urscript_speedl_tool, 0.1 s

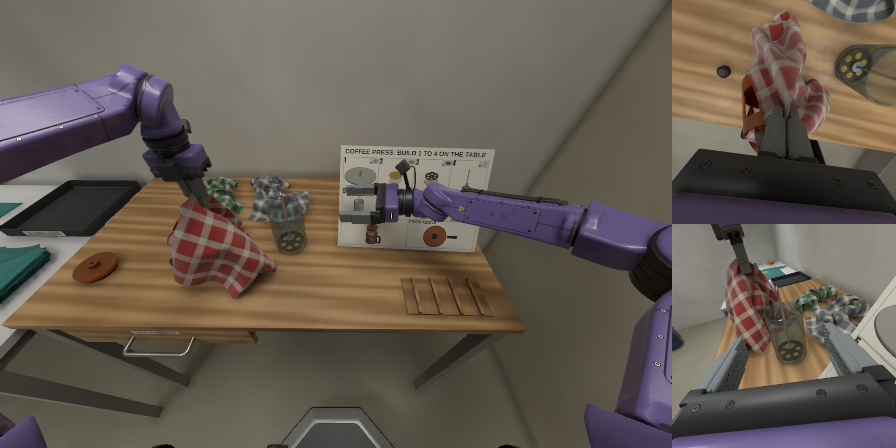R 30 363 436, -97 17 19, 19 0 98, 94. L -311 323 401, 0 100 0, 100 0 0, 6. Base. Head 0 45. Camera 1404, 0 71 71, 100 0 0

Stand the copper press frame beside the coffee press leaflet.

speedl(in_tool([0.000, 0.000, 0.000, 0.00, 0.00, 0.00]), a=5) # right
rq_move(0) # right
speedl(in_tool([-0.051, 0.031, 0.032, 0.00, 0.00, 0.00]), a=5) # left
rq_move(250) # left
set_base([0.000, 0.000, 0.00])
set_head([0.00, 0.00])
